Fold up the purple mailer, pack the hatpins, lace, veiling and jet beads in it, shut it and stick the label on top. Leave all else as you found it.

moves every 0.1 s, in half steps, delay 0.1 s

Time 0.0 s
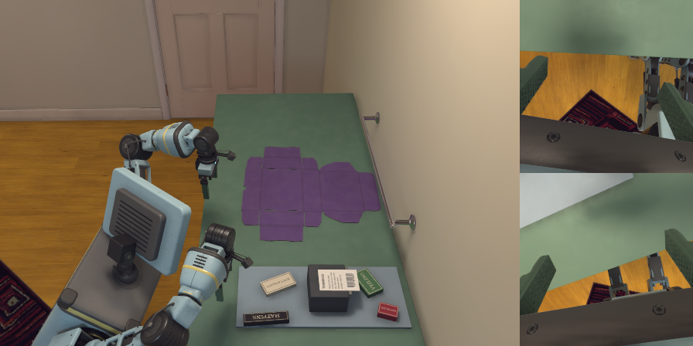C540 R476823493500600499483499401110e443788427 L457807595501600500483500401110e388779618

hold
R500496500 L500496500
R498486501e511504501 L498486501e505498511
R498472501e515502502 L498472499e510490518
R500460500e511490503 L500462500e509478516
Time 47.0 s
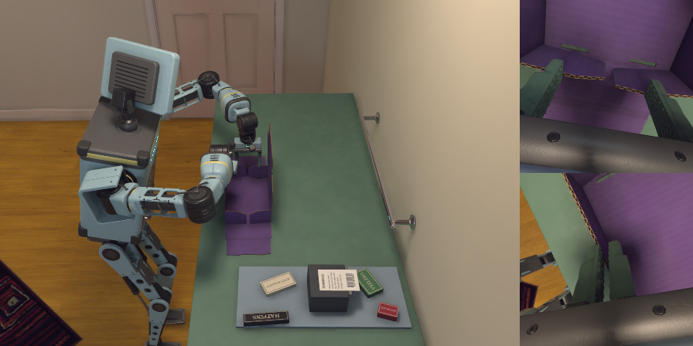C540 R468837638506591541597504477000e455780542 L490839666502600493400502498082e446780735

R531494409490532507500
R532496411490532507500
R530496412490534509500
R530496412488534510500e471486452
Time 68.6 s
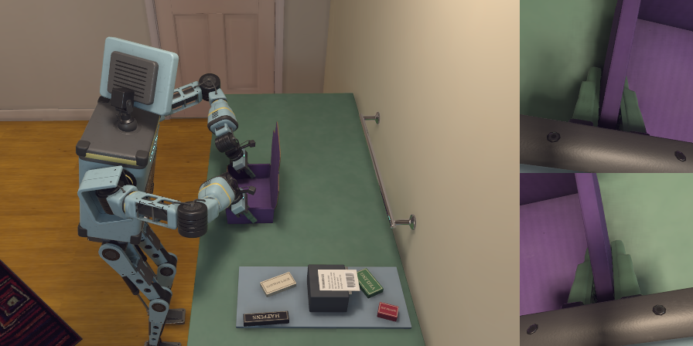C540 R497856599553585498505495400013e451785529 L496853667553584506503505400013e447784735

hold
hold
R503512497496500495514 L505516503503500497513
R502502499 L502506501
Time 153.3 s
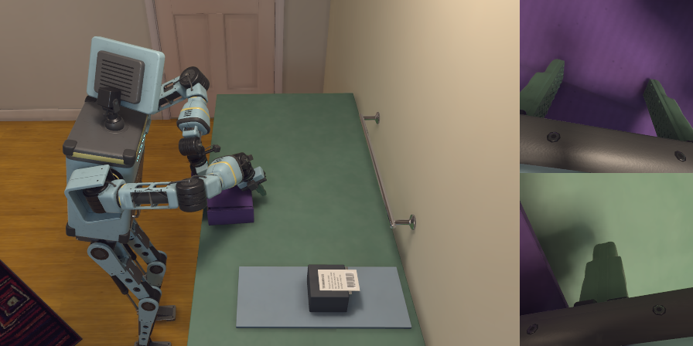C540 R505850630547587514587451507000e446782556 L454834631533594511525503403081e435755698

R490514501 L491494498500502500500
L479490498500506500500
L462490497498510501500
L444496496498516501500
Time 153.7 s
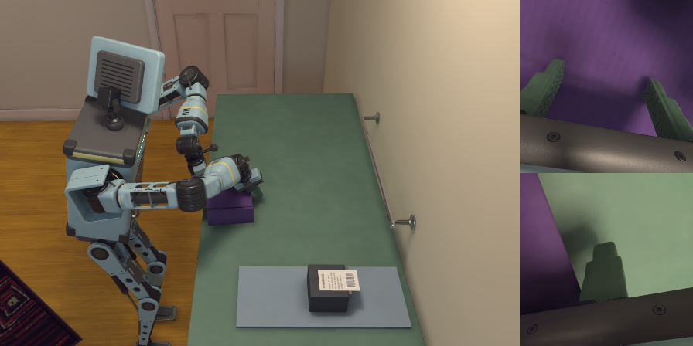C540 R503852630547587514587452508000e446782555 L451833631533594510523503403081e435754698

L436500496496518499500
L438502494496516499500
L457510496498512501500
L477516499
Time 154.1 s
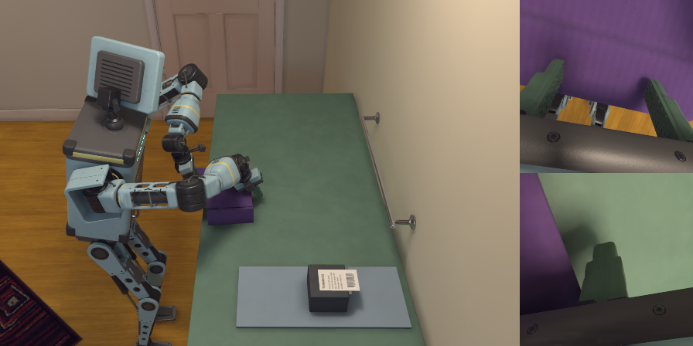C540 R503852630547587514587452508000e446782555 L438833630535594504511500401081e434753699

L492514500
hold
hold
hold
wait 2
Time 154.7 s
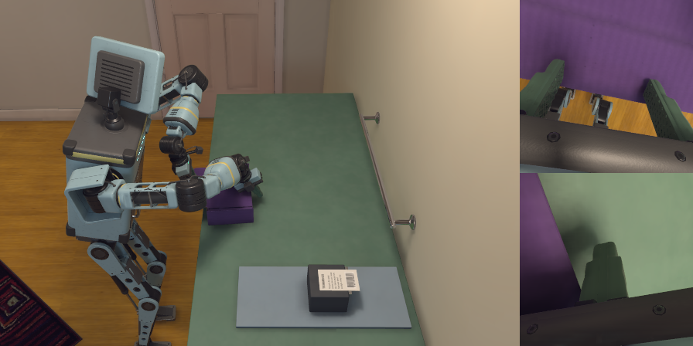C540 R503852630547587514587452508000e446782555 L436836630534594503509500400081e434753698

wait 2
R500500500 L498506499498490499500
R499500498 L493512496497480497500e497494476
R499498498 L490514495497474497500
R497496497 L489514493497472497500
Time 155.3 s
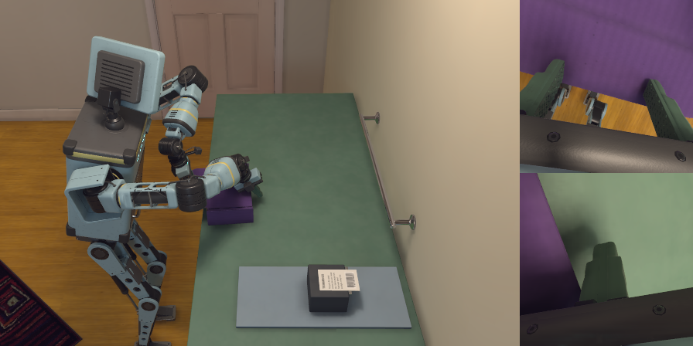C540 R502852630547587514587452508000e446782555 L435837629535593505519498402081e434753696

R497496497500502500500 L488516495498472499500
R498496499 L491518497497476497500
L497528497489482491500
L503536497480488487500
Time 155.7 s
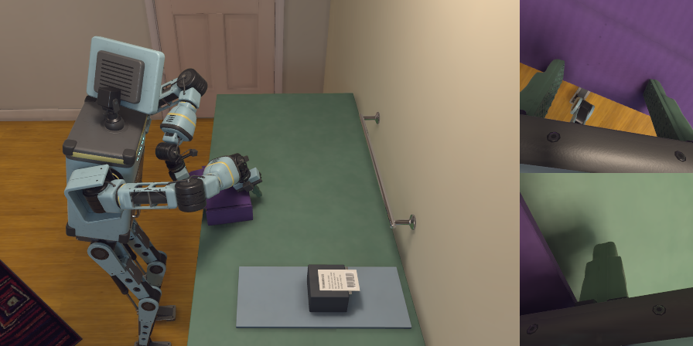C540 R502851630547587514587452507000e446781554 L433840628537593509537494407081e434753690

R500502500 L508538500476496484500
R500502500 L513534500475504480500
R498502499501500502500 L515530502477510480500
R496500499501500504500 L518522503482514482500e514528525
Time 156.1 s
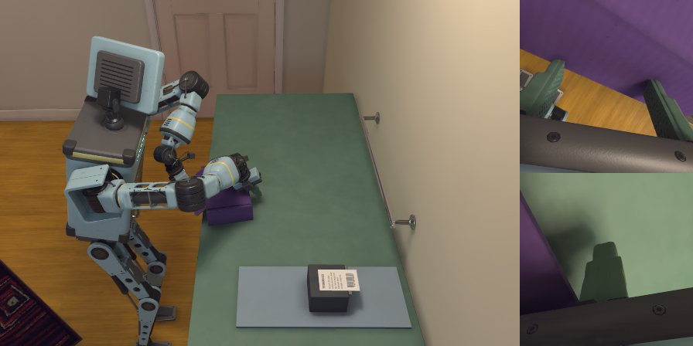C540 R501851630546587514588452507000e446781554 L435847628549587494536474410080e436756691

R496498499500500508500 L518506505492520488500e513528538
R494498500498500513500 L518490505500522494500e503510539
R490500501497500520500 L520478503503518497500
R486496502500500521500 L519468501501510498500
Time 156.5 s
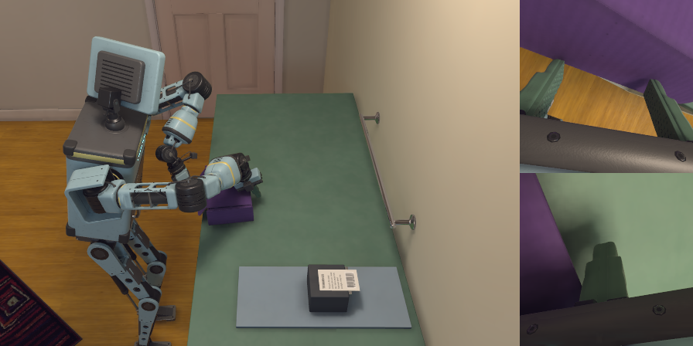C540 R501850629540591513591459507000e446781554 L438847629553583484522468408081e438760697

R485500500499500523500 L521466500497508497500
R487498500499498523500 L527462500494510495500
R488496501498498521500 L530460502494510495500
R488496503499500517500 L532458501497508497500
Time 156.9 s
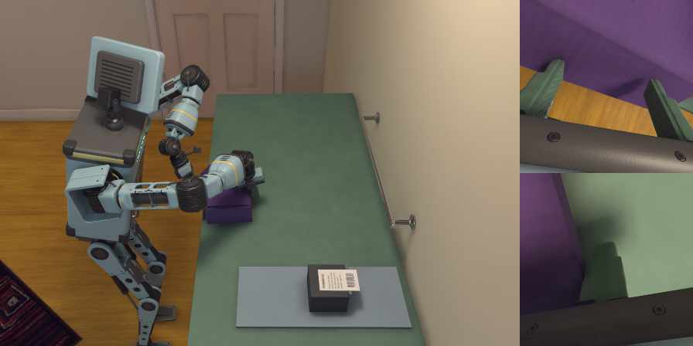C540 R499850628524596513596475508000e446783556 L442840629552583480517466407081e435756704

R490498503499500511500 L531460499497506497500
R494500502 L529468500497506497500e485484525
L527480500497506497500
L526488503499508496500
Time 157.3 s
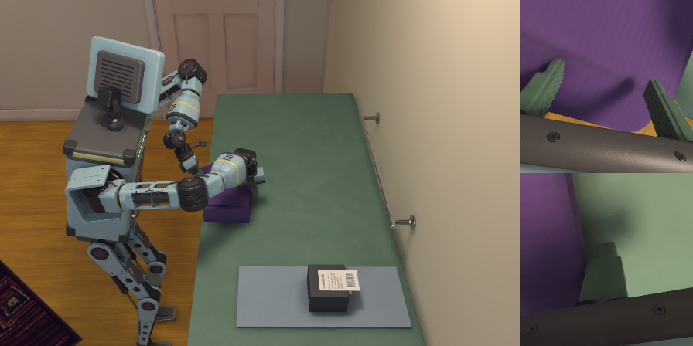C540 R497849629518598512598481508000e447784558 L448833629552582477514465407081e432753710

R498500501 L522496504501508498500
L518500503501506498500
L510502499499504498500
hold
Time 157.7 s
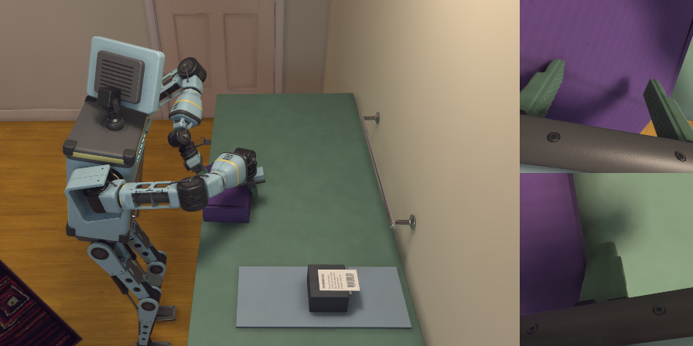C540 R497849629518598512598481508000e447783558 L452832630552581475509465407081e431753713

hold
hold
R505500494500504494500
R509500487500510485500e496484487
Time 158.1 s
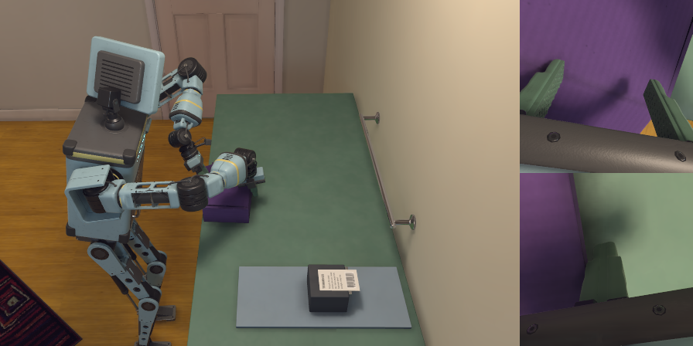C540 R497849629518598512598481508000e447783558 L452832630552581474509465407081e431753714

R517500478500514479500
R520498477501516475500
R521502479500514473500
R517506487500510471500 L498500501
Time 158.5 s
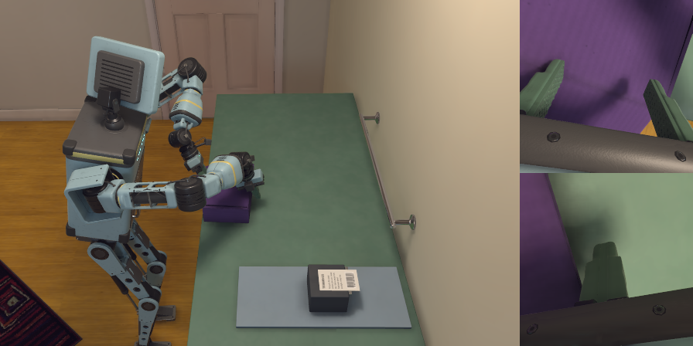C540 R501849624535593509594465498000e446780554 L452832630553581474508465407081e431753714

R507510496499504477500 L487492500503498503500
R498512501500502485500 L473490500508494506500
R498508501 L451504498515488508500
R498506499499500498500 L434526497522482512500e503480420
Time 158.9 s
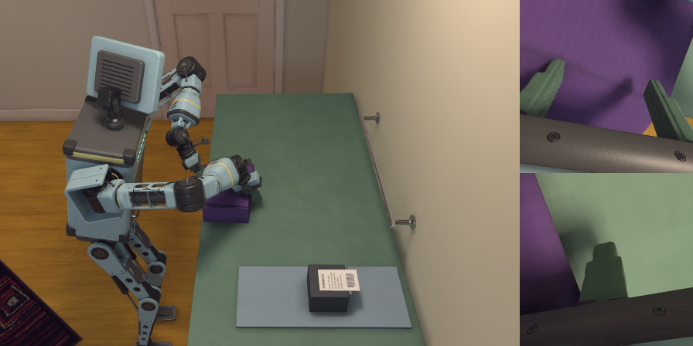C540 R502851624548587508588452495000e445780552 L448831630551583479512469406081e431751712

R499506498 L430536496525480513500e503486403
L434536497525480513500
L456536499514486511500
L479536500502492506500
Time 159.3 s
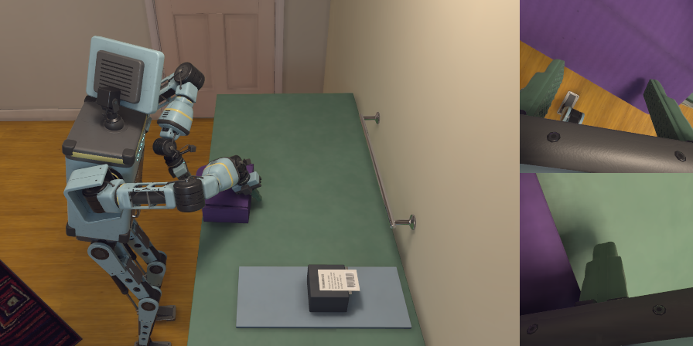C540 R502851623548587508588452495000e445780553 L434838629545589501528487405081e431748694

L496522501
hold
hold
hold
R498502501 L502512499498502501500
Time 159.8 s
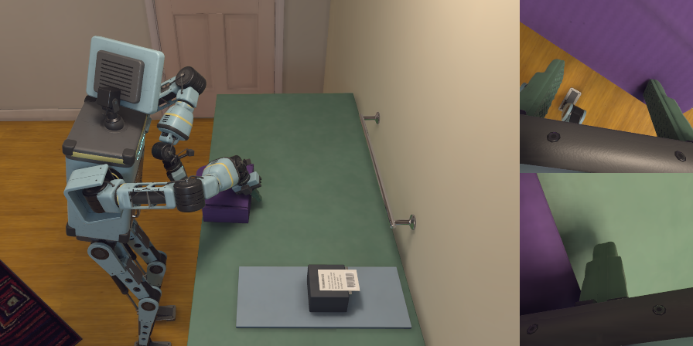C540 R502851623548587508588452495000e445780553 L432842629544590501530486406081e433751690

R496500501 L504526499494504500500
R496500501 L508530500486506496500
R498496501 L513526500479510492500
R498496501 L513524500478512490500
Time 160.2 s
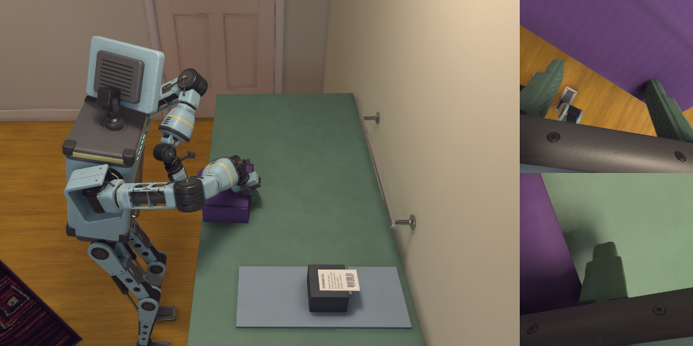C540 R501851623548587508588452495000e445780552 L433846629545589495527481406081e435754692

R498496501500502500500 L515522502480512489500
R496498501501502504500 L515518502487514491500e516538539
R496498499500500506500 L517512501494514493500e515540537
R494500500501498510500e501494502 L518502503501514496500e504512526
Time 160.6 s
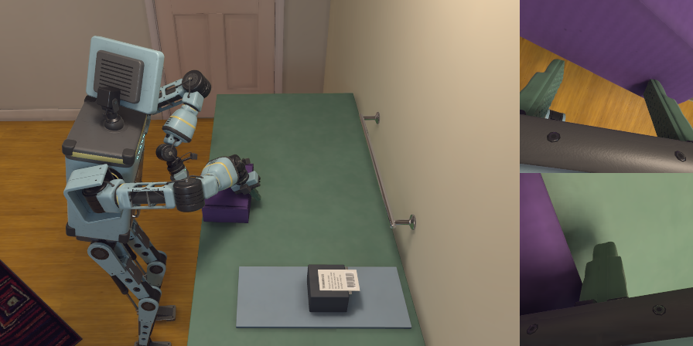C540 R501851624548588507588453494000e445779552 L436849629550583477515465408081e438761700

R492498500501500510500 L518490503508514498500
R494496502500500506500 L513488502508510498500
hold
R495502504501500502500
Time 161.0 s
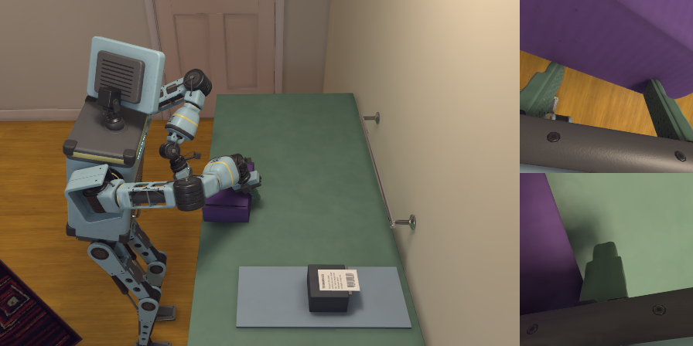C540 R500850623542590508591458494000e445778553 L438848629549583473505467406081e437761704

L506498500
R496500501
L506496500
R492500502500500508500 L511484501
